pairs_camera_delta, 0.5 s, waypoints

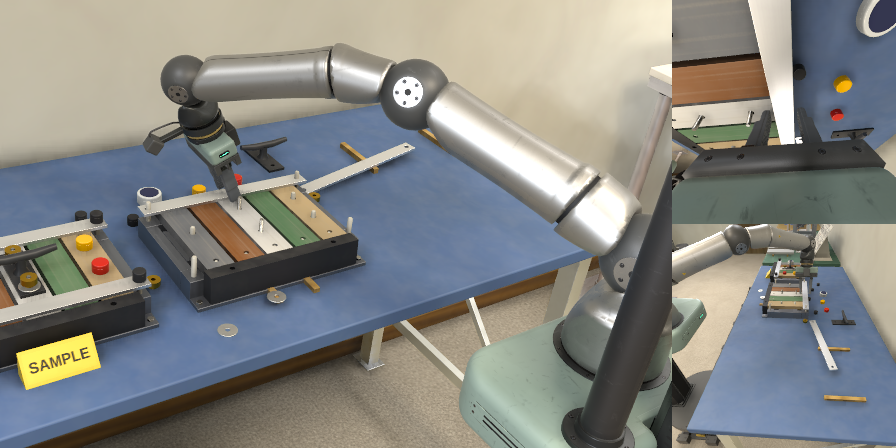R -186 -63 1488, 20 71 68, -54 -49 68, 37. Base. Camera 1592, 11 -85 -52

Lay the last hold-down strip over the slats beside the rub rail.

position x=+3 y=-14 z=-7 rotation rx=+0.0 ry=-0.1 rz=+0.1 grip=-1
